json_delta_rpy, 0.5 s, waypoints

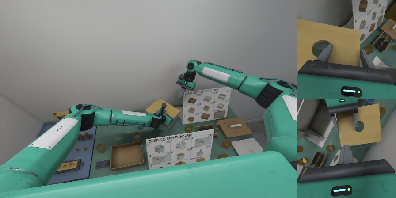R 607 -295 332, -27 30 -92, 75 66 -1, 0. L 549 -226 196, 49 -65 -59, -77 -63 6, 77. Base. Camera 135 -13 898, 64 -8 -76, -13 -99 0

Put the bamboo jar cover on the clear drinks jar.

{"right": {"position": {"x": -0.3, "y": 0.4, "z": 0.3}, "rotation": {"roll": -0.1, "pitch": 0.0, "yaw": 0.0}}, "left": {"position": {"x": 9.1, "y": -23.3, "z": -17.3}, "rotation": {"roll": 0.4, "pitch": 0.6, "yaw": -0.1}, "grip": 0.61}, "base": {"forward": -0.1, "left": 0.1, "turn_left": 0.0}}
